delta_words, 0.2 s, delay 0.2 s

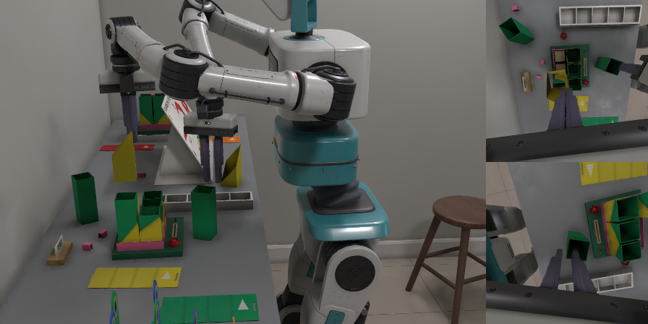R -89 549 1425, 0 100 0, -95 0 30, 20. L -279 427 1385, 1 100 -1, 99 -1 16, 0. Base. Camera 719, -1 34 94, 100 2 0

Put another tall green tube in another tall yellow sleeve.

R down 1 L left 12 down 53 away 21 cw 5 tipleft 1 B500500500
